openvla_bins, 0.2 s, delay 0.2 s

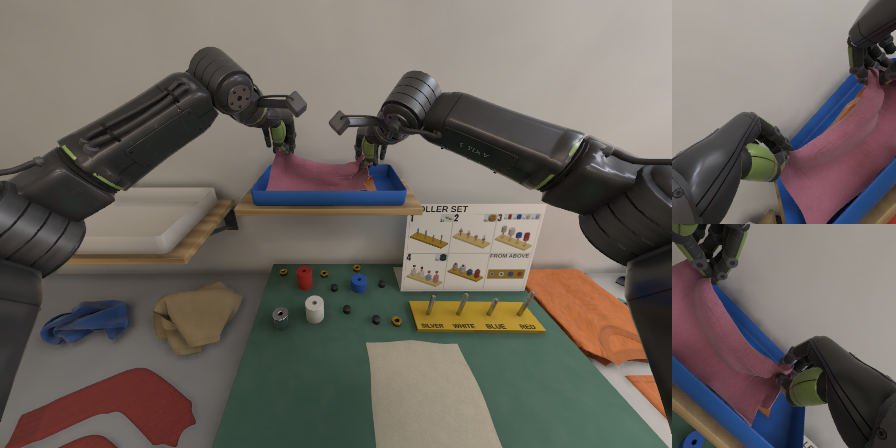R 71 -136 552, 0 59 80, -21 -79 58, 0, tips 20 52 119, 24 65 126, 4 57 123, -12 57 122, -28 59 109. L -117 -167 545, 0 58 82, -27 79 -55, 0, tips 16 -53 119, 22 -59 126, 4 -56 125, -12 -50 122, -28 -52 109. Base. Head 0 32. Camera 613, 0 -85 -52

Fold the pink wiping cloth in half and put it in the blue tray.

128 129 130 128 128 127 0 128 128 128 128 127 128 128 128 128 128 127 128 128 127 128 128 128 130 129 128 128 0 128 128 128 128 128 128 128 128 128 128 128 128 128 128 128 128 128 128 128 128
